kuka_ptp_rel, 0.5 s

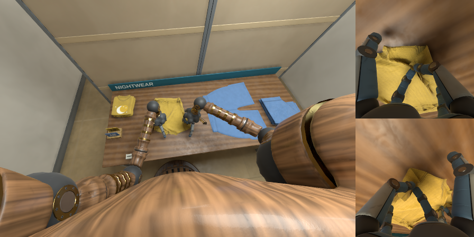R joints 73 43 -115 109 46 -79 -40, 499 -164 58, 0 21 -98, 5 98 21, 0, tips 0 -12 176, 115 0 177, -1 6 173, -116 0 177. L joints 8 3 -29 99 3 -101 -55, 531 72 36, 1 -2 -100, -23 97 -2, 0, tips 0 9 176, 116 0 177, 0 -10 176, -116 0 177. Torso joints 546. Base. Camera 98 -12 970, 44 -7 -89, -16 -99 0

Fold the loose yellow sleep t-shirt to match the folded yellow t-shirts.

L: PTP_REL {A1 3.26, A2 -2.94, A3 3.14, A4 4.77, A5 4.82, A6 0.63, A7 -8.45}
